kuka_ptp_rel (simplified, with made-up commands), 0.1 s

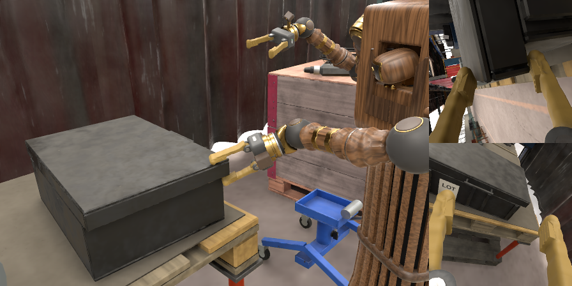R joints 139 139 73 139 99 53 -30, 331 -427 403, 92 31 -25, 37 -90 22, 100. L joints 66 16 84 94 -5 68 18, 585 -21 170, 91 -17 -39, -42 -19 -89, 63. Torso joints 448. Camera 772 755 554, -20 -91 -37, -97 23 -5

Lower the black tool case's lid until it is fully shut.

R: PTP_REL {A1 0.01, A2 0.08, A3 -0.06, A4 -0.07, A5 0.05, A6 0.00, A7 -0.16}
L: PTP_REL {A1 0.08, A2 0.68, A3 0.38, A4 -1.03, A5 0.16, A6 -2.28, A7 -0.63}
L: GRIP(57.9)
